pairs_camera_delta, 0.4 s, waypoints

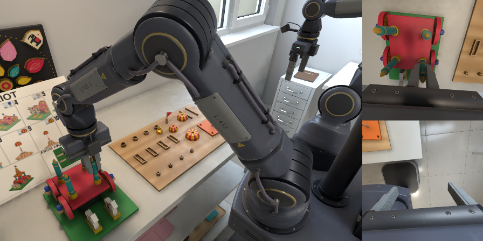R 435 -183 881, -3 82 57, 71 -39 59, 110. L -242 129 638, -2 82 57, 70 -39 59, 13. Base. Camera 600, 3 -82 -57

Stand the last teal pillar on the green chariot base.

R: position x=+0 y=+0 z=+0 | L: position x=+0 y=+9 z=+5 rotation rx=+0.0 ry=+0.4 rz=+0.3 grip=-13 | base forward=+0 left=+0 turn_left=+0.0
